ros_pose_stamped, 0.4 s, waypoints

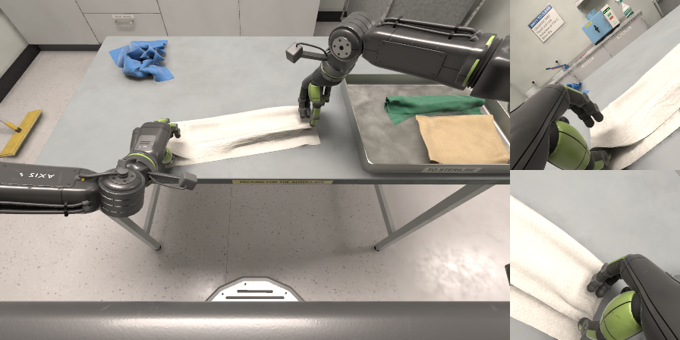R 545 -140 856, -39 1 -92, 91 18 -39, 35, tips 15 21 125, 23 72 125, 6 72 125, -10 40 66, -22 39 60. L 462 200 846, 50 -1 -87, -87 1 -50, 35, tips 15 -22 124, 24 -72 125, 6 -72 125, -10 -40 66, -22 -39 60. Base. Head 0 58. Camera 92 0 1327, 53 0 -85, 0 -100 0
right_pose: {position: {x: 0.5451, y: -0.1398, z: 0.8562}, orientation: {x: -0.629, y: -0.751, z: 0.125, w: 0.157}}
right_gripper: {position: 0.0354}
right_thumb: {thumb_x: 0.0147, thumb_y: 0.0214, thumb_z: 0.1247}
right_index: {index_x: 0.0233, index_y: 0.0717, index_z: 0.1255}
right_middle: {middle_x: 0.0064, middle_y: 0.0719, middle_z: 0.1250}
right_ring: {ring_x: -0.0099, ring_y: 0.0402, ring_z: 0.0656}
right_little: {little_x: -0.0215, little_y: 0.0392, little_z: 0.0597}
left_pose: {position: {x: 0.4615, y: 0.2003, z: 0.8465}, orientation: {x: -0.680, y: 0.686, z: -0.183, w: 0.180}}
left_gripper: {position: 0.0351}
left_thumb: {thumb_x: 0.0151, thumb_y: -0.0220, thumb_z: 0.1238}
left_index: {index_x: 0.0239, index_y: -0.0718, index_z: 0.1254}
left_middle: {middle_x: 0.0061, middle_y: -0.0722, middle_z: 0.1250}
left_ring: {ring_x: -0.0099, ring_y: -0.0404, ring_z: 0.0660}
left_little: {little_x: -0.0216, little_y: -0.0392, little_z: 0.0595}
base: {forward: 0.0000, left: 0.0000, turn_left: 0.000}
head: {pan: 0.000, tilt: 1.013}

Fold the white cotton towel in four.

right_pose: {position: {x: 0.5477, y: -0.1419, z: 0.8690}, orientation: {x: -0.618, y: -0.765, z: 0.113, w: 0.142}}
right_gripper: {position: 0.0358}
right_thumb: {thumb_x: 0.0147, thumb_y: 0.0210, thumb_z: 0.1248}
right_middle: {middle_x: 0.0057, middle_y: 0.0725, middle_z: 0.1253}
right_ring: {ring_x: -0.0099, ring_y: 0.0400, ring_z: 0.0656}
right_little: {little_x: -0.0213, little_y: 0.0392, little_z: 0.0598}
left_pose: {position: {x: 0.4568, y: 0.2041, z: 0.8558}, orientation: {x: -0.674, y: 0.700, z: -0.165, w: 0.167}}
left_gripper: {position: 0.0435}
left_thumb: {thumb_x: 0.0143, thumb_y: -0.0133, thumb_z: 0.1247}
left_index: {index_x: 0.0239, index_y: -0.0715, index_z: 0.1254}
left_ring: {ring_x: -0.0099, ring_y: -0.0405, ring_z: 0.0654}
left_little: {little_x: -0.0216, little_y: -0.0393, little_z: 0.0597}
base: {forward: 0.0001, left: 0.0000, turn_left: 0.000}
head: {pan: 0.000, tilt: 1.012}
